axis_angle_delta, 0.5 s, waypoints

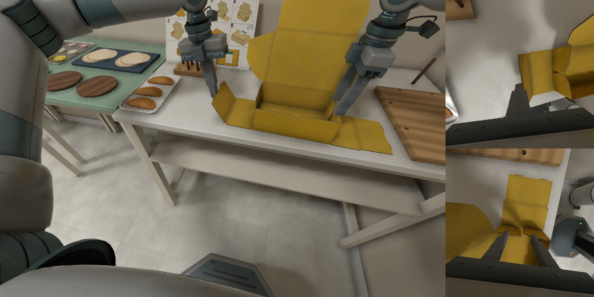R 634 -221 90, 2 0 -100, -100 3 -2, 61. L 630 164 72, -1 -19 -98, -4 -98 19, 0. Base. Camera 127 19 409, 62 14 -77, 23 -97 0

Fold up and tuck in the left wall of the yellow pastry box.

right position: -0.1 0.0 -1.1; rotation: 0.28 0.91 0.30 1.0; gripper: 6.2
left position: 0.3 5.1 -5.5; rotation: 1.00 -0.03 -0.01 9.4
base: 0.0 0.0 0.0
